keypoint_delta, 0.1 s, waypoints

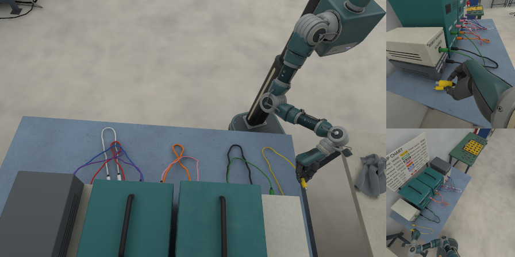R 531 969 317, -2 75 -66, -100 0 4, 3, tips 12 34 123, 17 60 125, 7 45 63, -10 43 56, -22 42 51. Base. Camera 1108, 7 87 49, 100 -8 0

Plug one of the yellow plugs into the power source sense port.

R483463531497488488506488487t507527489i504473487m500500501r500500500l501499501 B500500500
